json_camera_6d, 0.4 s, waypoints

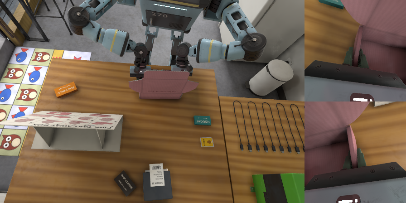R -67 -77 977, -4 87 48, -100 1 -8, 13. L 156 -82 988, -4 89 45, -100 -1 -7, 16. Base. Camera 889, 8 -41 -91
{"right": {"position": [-0.067, -0.077, 0.977], "rotation": [0.077, 0.486, -0.871, -0.996, 0.007, -0.085], "gripper": 0.013}, "left": {"position": [0.156, -0.082, 0.988], "rotation": [0.061, 0.452, -0.890, -0.997, -0.013, -0.074], "gripper": 0.016}, "base": [0.000, 0.000, 0.000]}

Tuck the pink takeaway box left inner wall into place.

{"right": {"position": [-0.074, -0.068, 0.992], "rotation": [0.156, 0.453, -0.878, -0.979, -0.049, -0.199], "gripper": 0.019}, "left": {"position": [0.156, -0.080, 0.988], "rotation": [0.053, 0.455, -0.889, -0.998, -0.016, -0.067], "gripper": 0.016}, "base": [0.000, 0.000, 0.000]}
